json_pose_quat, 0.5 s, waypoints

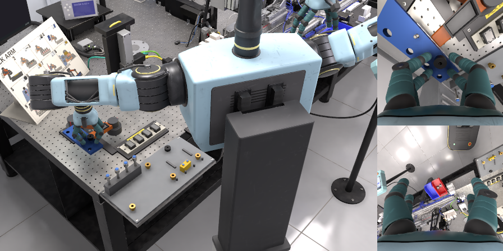R 290 -347 497, 0 0 -100, 0 100 0, 112, tips 19 -66 131, 19 66 131, -19 66 131, -19 -66 131. L 429 403 114, 0 0 -100, -20 -98 0, 30, tips 19 23 131, 19 -23 131, -19 -23 131, -19 23 131. Base. Camera -758 396 1180, 71 -22 -67, -30 -95 0
{"right": {"position": [0.290, -0.347, 0.497], "rotation": [0.001, 0.000, -1.000, 0.000], "gripper": 0.112, "thumb": [0.019, -0.066, 0.131], "index": [0.019, 0.066, 0.131], "middle": [-0.019, 0.066, 0.131], "ring": [-0.019, -0.066, 0.131]}, "left": {"position": [0.429, 0.403, 0.114], "rotation": [0.002, 0.995, -0.102, -0.002], "gripper": 0.030, "thumb": [0.019, 0.023, 0.131], "index": [0.019, -0.023, 0.131], "middle": [-0.019, -0.023, 0.131], "ring": [-0.019, 0.023, 0.131]}, "base": [0.000, 0.000, 0.000]}

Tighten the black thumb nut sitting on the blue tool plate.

{"right": {"position": [0.290, -0.347, 0.496], "rotation": [0.001, 0.000, -1.000, -0.001]}, "left": {"position": [0.433, 0.395, 0.114], "rotation": [-0.001, 0.856, 0.518, -0.002], "index": [0.019, -0.024, 0.131]}}
